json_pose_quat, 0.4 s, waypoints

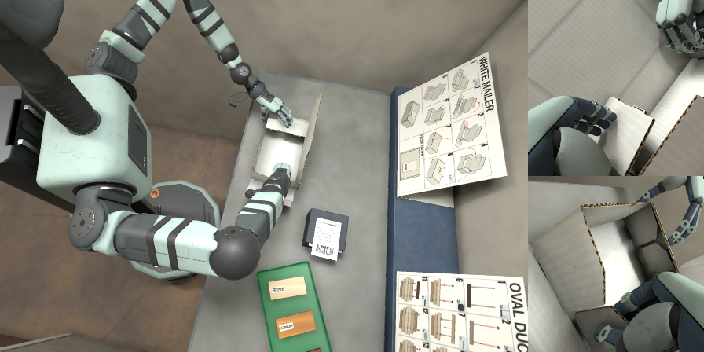R 509 -57 849, 21 -5 -98, 29 96 2, 0, tips 13 31 103, 17 40 104, 4 41 105, -10 44 100. L 523 150 887, 23 -28 -93, -75 57 -35, 81, tips 13 6 104, 17 -87 104, 3 -89 104, -10 -89 102. Base. Camera 347 -388 1744, 11 37 -92, 99 -16 5
{"right": {"position": [0.509, -0.057, 0.849], "rotation": [0.110, 0.145, 0.983, -0.008], "gripper": 0.000, "thumb": [0.013, 0.031, 0.103], "index": [0.017, 0.040, 0.104], "middle": [0.004, 0.041, 0.105], "ring": [-0.010, 0.044, 0.100]}, "left": {"position": [0.523, 0.150, 0.887], "rotation": [0.044, -0.431, 0.884, -0.177], "gripper": 0.081, "thumb": [0.013, 0.006, 0.104], "index": [0.017, -0.087, 0.104], "middle": [0.003, -0.089, 0.104], "ring": [-0.010, -0.089, 0.102]}, "base": [0.000, 0.000, 0.000]}

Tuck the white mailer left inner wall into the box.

{"right": {"position": [0.507, -0.057, 0.844], "rotation": [0.106, 0.142, 0.984, -0.008], "thumb": [0.014, 0.056, 0.091], "index": [0.015, 0.018, 0.089], "middle": [0.004, 0.040, 0.105]}, "left": {"position": [0.517, 0.157, 0.879], "rotation": [0.043, -0.353, 0.928, -0.114], "gripper": 0.058, "thumb": [0.013, -0.002, 0.106], "index": [0.017, -0.080, 0.106], "middle": [0.004, -0.083, 0.106], "ring": [-0.010, -0.085, 0.102]}}
